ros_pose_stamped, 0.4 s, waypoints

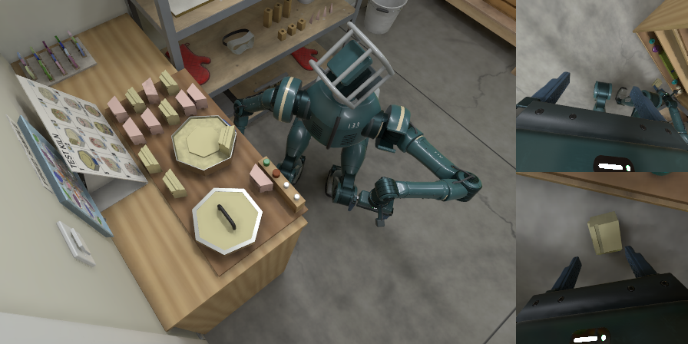R 143 -427 88, 10 -1 -99, -18 -98 0, 80. L 380 201 690, 0 0 -100, 0 -100 0, 110. Base. Camera 934 -56 1872, -44 -13 -89, -32 95 2
right_pose: {position: {x: 0.1427, y: -0.4265, z: 0.0881}, orientation: {x: 0.995, y: -0.089, z: 0.052, w: 0.003}}
right_gripper: {position: 0.0801}
left_pose: {position: {x: 0.3796, y: 0.2012, z: 0.6905}, orientation: {x: 1.000, y: 0.000, z: 0.000, w: 0.000}}
left_gripper: {position: 0.1100}
base: {forward: 0.0000, left: 0.0000, turn_left: 0.000}

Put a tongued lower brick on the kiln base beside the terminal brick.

right_pose: {position: {x: 0.1635, y: -0.4431, z: 0.0543}, orientation: {x: 0.995, y: -0.089, z: 0.054, w: 0.007}}
left_pose: {position: {x: 0.3797, y: 0.2012, z: 0.6902}, orientation: {x: 1.000, y: 0.000, z: 0.000, w: 0.000}}
base: {forward: 0.0000, left: 0.0001, turn_left: 0.000}
